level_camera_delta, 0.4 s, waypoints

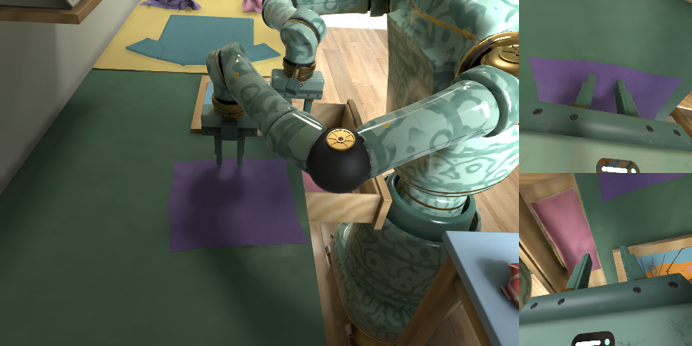R 101 493 769, -1 100 0, -100 -1 -2, 48. L -38 525 662, 0 100 -1, 100 1 4, 32. Base. Camera 1307, 3 65 76, 100 -5 0

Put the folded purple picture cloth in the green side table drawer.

R430507436500494500500 L515486402500498500508 B500500500
